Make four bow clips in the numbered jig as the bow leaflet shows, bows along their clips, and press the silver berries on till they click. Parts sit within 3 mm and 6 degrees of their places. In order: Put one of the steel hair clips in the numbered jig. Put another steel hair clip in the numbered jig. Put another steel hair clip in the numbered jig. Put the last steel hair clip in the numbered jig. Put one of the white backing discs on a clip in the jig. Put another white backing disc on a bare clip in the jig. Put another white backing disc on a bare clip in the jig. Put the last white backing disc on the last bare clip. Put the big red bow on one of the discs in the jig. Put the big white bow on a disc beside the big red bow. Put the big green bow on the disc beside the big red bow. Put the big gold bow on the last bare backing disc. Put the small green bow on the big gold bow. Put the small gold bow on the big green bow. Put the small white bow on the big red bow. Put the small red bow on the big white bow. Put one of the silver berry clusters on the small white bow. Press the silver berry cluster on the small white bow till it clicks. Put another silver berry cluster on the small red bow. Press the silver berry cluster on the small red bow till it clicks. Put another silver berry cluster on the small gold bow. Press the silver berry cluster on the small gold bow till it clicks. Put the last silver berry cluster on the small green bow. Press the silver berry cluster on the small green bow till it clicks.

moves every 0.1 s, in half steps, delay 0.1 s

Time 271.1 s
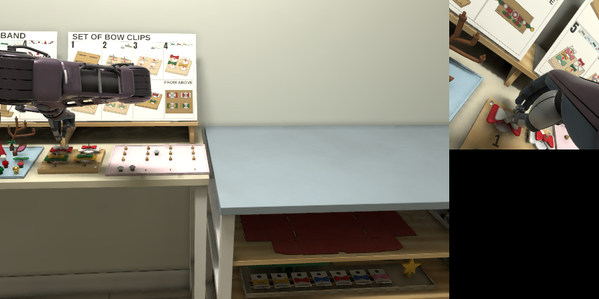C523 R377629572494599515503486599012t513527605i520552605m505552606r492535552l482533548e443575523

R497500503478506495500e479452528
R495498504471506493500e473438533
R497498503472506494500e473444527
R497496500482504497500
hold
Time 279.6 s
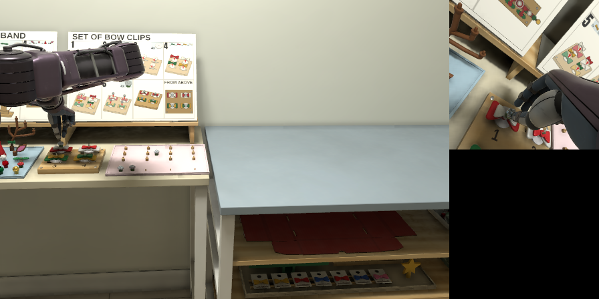C523 R377629572500600499506501600016t512525605i520554606m505554605r492534555l482533550e437563530

hold
R499506498
R499514498
R499520498
R497520500
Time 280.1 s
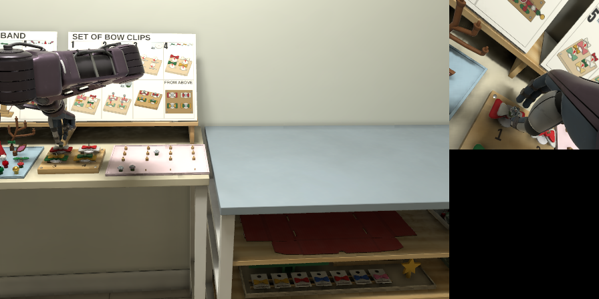C523 R376632572499600499506501600022t512522605i520557606m505557605r492534555l482533550e437565530

R497514500
hold
R499500498502500499500
hold
hold
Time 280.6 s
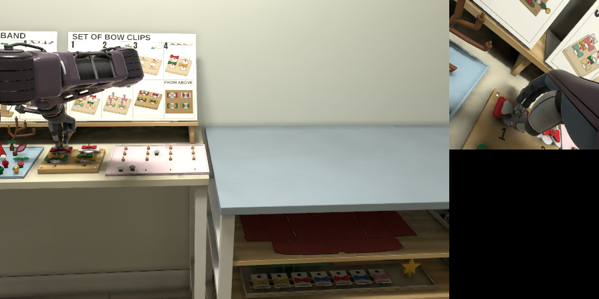C523 R376634572500600500506500600022t512522605i520557606m505557605r492534555l482533550e436566530

Rt500506500i500494500m500495500
hold
Rt500506500i500494500m500495500
Ri500493500m500495500
Ri500498499m500499499
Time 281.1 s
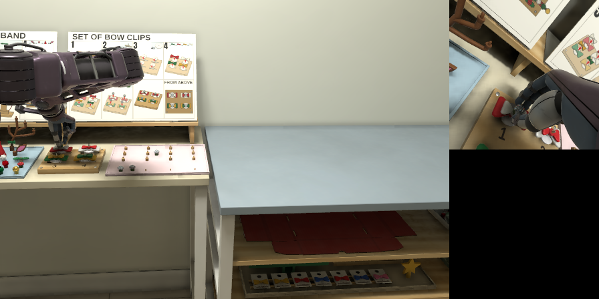C523 R376634572500600500506500600013t512526605i520551606m505552606r492534555l482533550e436566530

Rt501508497i499497498m500498498r500500499l500500499
Rt502514496i499496498m500497498r500500497l500500498
Rt502514495i499494498m500495498l501500498
Rt501512496i499493498l501500498
R497498500m499494498r500500498l501501498
